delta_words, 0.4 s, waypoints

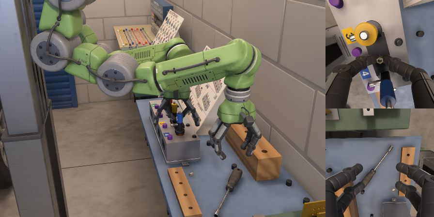R 180 484 809, 0 100 1, -98 0 -19, 55, tips 18 -36 146, 18 35 146, -18 36 146, -18 -36 146. L 41 554 1143, 0 100 0, 99 0 -12, 6, tips 19 10 147, 18 -11 147, -18 -74 147, -18 74 147. Base. Camera 682, -1 41 91, 100 2 0

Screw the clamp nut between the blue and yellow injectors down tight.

R right 0 tipaway 0 open 1t500500500i500500500m500501500r500500500 L left 10 up 8 away 5 cw 36 close 6t498490497i500513496m500501500r500499500 B500500500
